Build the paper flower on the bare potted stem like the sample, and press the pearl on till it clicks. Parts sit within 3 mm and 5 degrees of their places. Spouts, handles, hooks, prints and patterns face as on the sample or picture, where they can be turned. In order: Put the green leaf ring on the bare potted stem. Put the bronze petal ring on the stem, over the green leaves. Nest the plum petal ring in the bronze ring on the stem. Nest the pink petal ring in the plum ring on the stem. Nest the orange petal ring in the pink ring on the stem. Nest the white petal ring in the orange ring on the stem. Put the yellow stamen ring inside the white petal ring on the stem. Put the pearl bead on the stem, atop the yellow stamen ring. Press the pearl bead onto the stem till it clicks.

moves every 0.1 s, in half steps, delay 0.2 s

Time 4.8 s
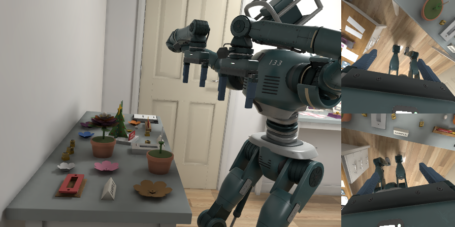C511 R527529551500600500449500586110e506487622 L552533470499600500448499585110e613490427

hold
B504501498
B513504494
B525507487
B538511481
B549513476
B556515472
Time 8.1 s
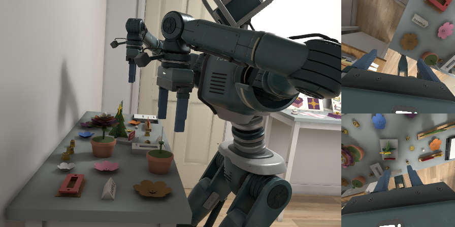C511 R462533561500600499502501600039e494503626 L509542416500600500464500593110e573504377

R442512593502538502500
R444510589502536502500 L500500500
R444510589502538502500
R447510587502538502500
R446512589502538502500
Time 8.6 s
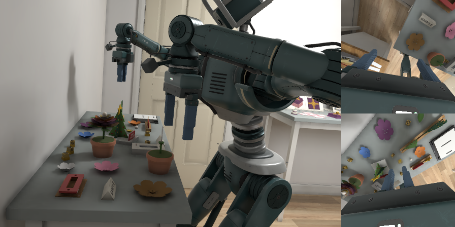C511 R447537586501600499536500593023e501508631 L511543413500600500464500593110e575505377

R446514589500538502500
R444518589500538502500e496494496
R444530589502536500500
R447542583502536500500
R451560577502536502500
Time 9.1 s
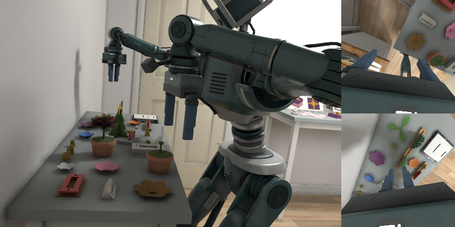C511 R433541610500600499566500575023e501508631 L511543413500600500464500593110e575504377

R457574567502534502500
R467588553502532502500
R473596538500530502500
R482600524500526502500
R490598512500522502500
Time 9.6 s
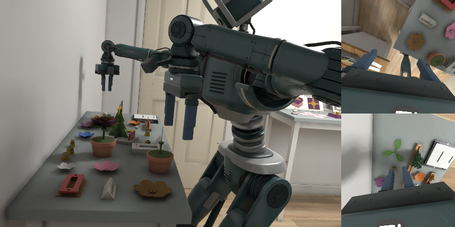C511 R422560628501600500586499551023e496510629 L511543413500600500464500593110e575504377

R496580504502516502500e490508494 Le500500502
R498558500500510502500
R498534500
R500522500
R500512500
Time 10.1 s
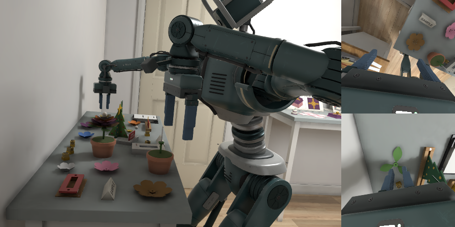C511 R420581630500600500593500536023e494513627 L511543413500600500464500593110e575504377

R500506498
hold
hold
hold
R494510498
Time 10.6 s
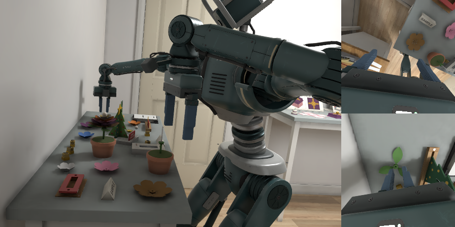C511 R420583630500600500593500536023e494513627 L511543413500600500464500593110e575504377

R490522494502502500500
R490530494
R494532498
R498528500
R500518498498500500500
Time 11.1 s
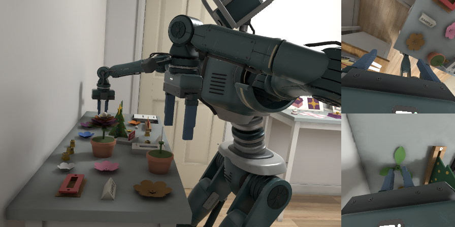C511 R418589629500600501594500535023e491515625 L511543413500600500464500593110e575504377

hold
R500502500500500500500
hold
hold
R500502500500500500497
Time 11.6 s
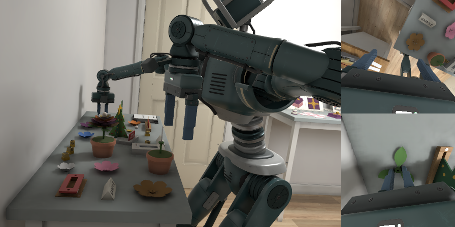C511 R418591629500600500594500535023e490515624 L511543413500600500464500593110e575504377

hold
R500502502500500500497
hold
R500502500500500500497
R500502500
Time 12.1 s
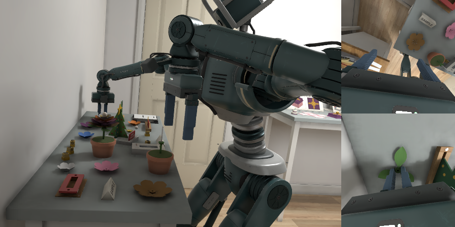C511 R418591629500600500594500535017e490515624 L511543413500600500464500593110e575504377

hold
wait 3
R500488500
R500470500
R500444500500496500500
R500424496500492500500
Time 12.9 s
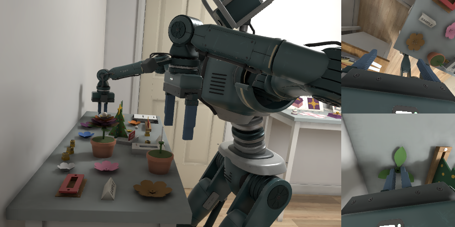C511 R418588629500600500593500536016e491515625 L511543413500600500464500593110e575504377

R504408488500488500500
R510398480500484500500
R517400466500480500500
R525410452500480498500
R533424435500480498500
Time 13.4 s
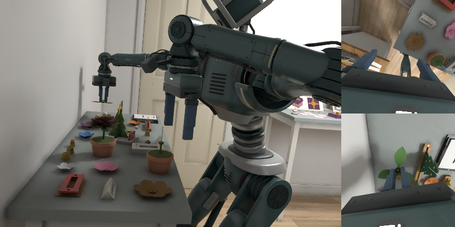C511 R421564625499600500588501547016e496510628 L511543413500600500464500593110e575504377

R541438423500478500500
R546458413500476500500
R550472405500476498500
R552486403498476498500
R552494401498474498500e502492498
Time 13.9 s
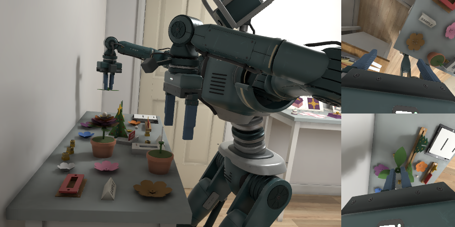C511 R432549604499600501576500564016e500510631 L511543413500600500464500593110e575504377

R552500401498474498500
R552498401498474498500
R554500401498472498500
R552498401498472500500
R554500399498472498500
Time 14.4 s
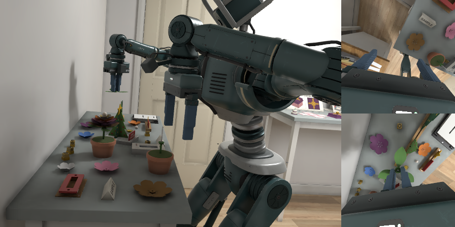C511 R445548579500600501559500581016e498508630 L511543413500600500464500593110e575504377

R554498401498472498500
R552498403498472498500e457476465
R552498403498472498500e453468457
R552498401500472500500
R552498403500472500500
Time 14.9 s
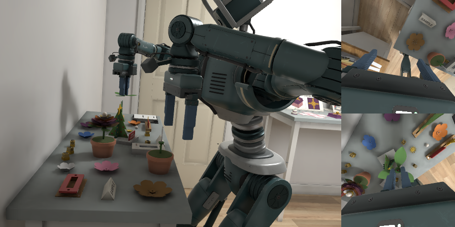C511 R459547552500600500536500593016e487502621 L511543413500600500464500593110e575504377

R552498403498472498500
R552496405498474498500
R552496403498474500500e449470413
R552496403498474500500e454470405
R552496403498476500500e460474397
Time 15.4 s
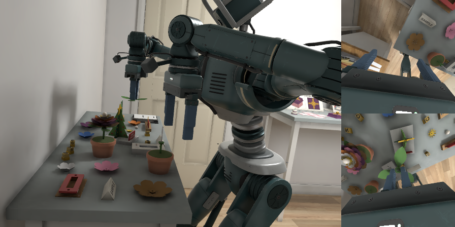C511 R473546527500600501511499599016e473495601 L511543413500600500464500593110e575504377

R550498405498476500500e468476393
R552498403500476500500
R552496403500478498500
R552500405498480498500
R550502405498480500500
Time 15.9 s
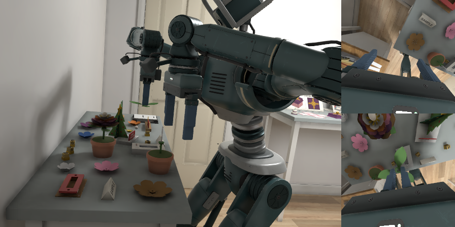C511 R487545501500600501489499599016e464489572 L511543413500600500464500593110e575504377

R550506405498482500500e508492390
R548510409500484500500
R537516429500488500500
R529520446498492500500 L500500500
R515518470
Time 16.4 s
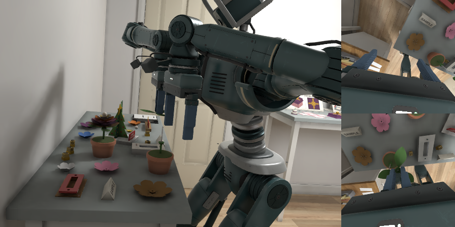C511 R500548477500600501474499597016e466488544 L511543413500600500464500593110e575504377

R506516488
R500512498
R500508500
hold
hold
